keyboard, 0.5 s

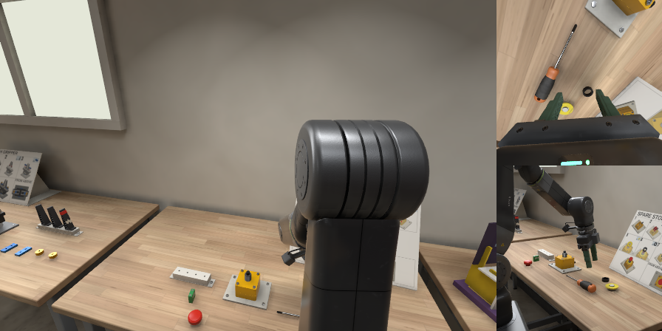R 201 549 516, 12 98 17, -36 -12 92, 63. Base. Camera 639, 0 34 94, 100 0 0

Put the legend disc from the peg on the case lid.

> d96 f27 s9 k1 q28 l9 z6
